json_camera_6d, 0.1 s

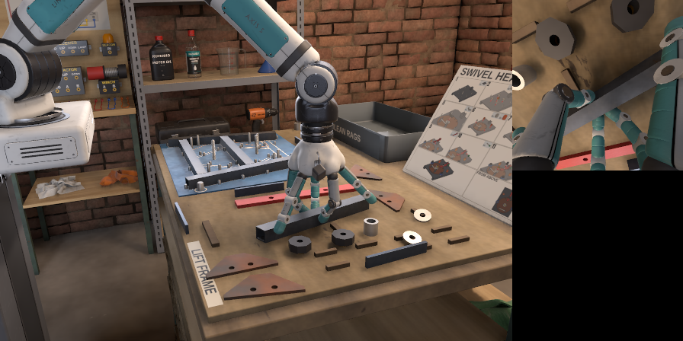R 117 82 841, 4 94 33, -51 -27 82, 23, tips 0 -20 146, 111 -36 131, 10 16 145, -10 16 145, -111 -36 131. Base. Camera 394, -4 -94 -33
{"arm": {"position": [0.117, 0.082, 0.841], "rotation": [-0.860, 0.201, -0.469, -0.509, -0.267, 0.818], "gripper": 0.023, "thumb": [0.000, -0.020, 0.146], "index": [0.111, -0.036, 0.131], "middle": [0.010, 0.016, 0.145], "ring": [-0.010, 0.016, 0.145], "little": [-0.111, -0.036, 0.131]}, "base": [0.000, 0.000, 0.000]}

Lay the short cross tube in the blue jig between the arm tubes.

{"arm": {"position": [0.117, 0.080, 0.841], "rotation": [-0.860, 0.202, -0.469, -0.509, -0.266, 0.818], "gripper": 0.005, "thumb": [0.000, 0.007, 0.126], "index": [0.105, -0.034, 0.136], "middle": [-0.001, -0.003, 0.131], "ring": [0.002, -0.004, 0.130], "little": [-0.106, -0.034, 0.136]}, "base": [0.000, 0.000, 0.000]}
